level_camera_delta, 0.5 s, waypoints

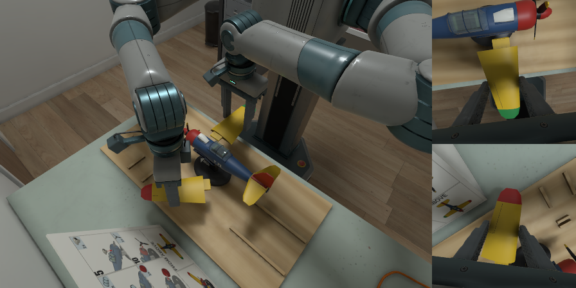R -90 539 283, -2 100 -3, -13 3 99, 61. L 69 508 486, 5 100 5, -75 0 66, 61. Base. Camera 1427, 2 79 62, 100 -2 0

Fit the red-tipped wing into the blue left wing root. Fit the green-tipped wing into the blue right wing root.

R501470524500424505490 L500500500500500500490 B500500500
